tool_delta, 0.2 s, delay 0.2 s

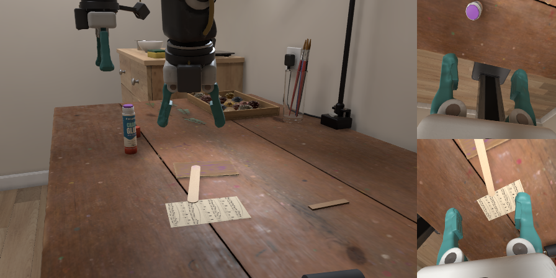R -26 136 535, 0 98 22, 100 0 0, 72. L -201 67 699, 0 100 0, 37 0 -93, 72. Camera 270, 0 30 95, 100 -1 0

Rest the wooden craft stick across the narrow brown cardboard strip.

R497499509 L500500510500500500500
